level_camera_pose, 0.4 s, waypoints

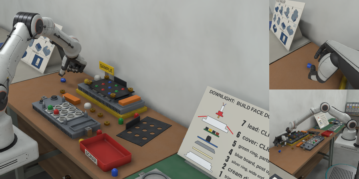R -373 853 2090, -41 89 18, 41 0 91, 18, tips 24 39 154, 24 94 156, 9 62 106, -14 57 94, -31 55 85. Base. Camera 909, 1 41 91, 100 -1 0
R407713772459589518541500591018t500500500i500500500m500500500r500500500l500500500 B500500500

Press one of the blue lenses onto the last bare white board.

R407717773452586519538500593018t500499499i499500500
